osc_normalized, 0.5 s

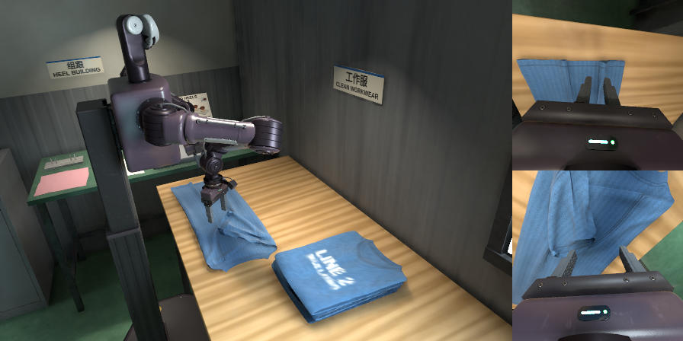R 228 -112 114, 0 0 -100, -76 -65 0, 80. L 291 368 112, 17 0 -98, 98 1 17, 22. Base. Camera -27 -1240 842, 31 84 -44, 92 -38 -6

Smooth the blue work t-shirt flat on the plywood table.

[-0.022, 0.049, -0.241, -0.010, 0.006, 0.111, -0.43, 0.000, 0.000, 0.000, 0.000, 0.000, 0.000, 0.60, 0.000, 0.000, 0.000]
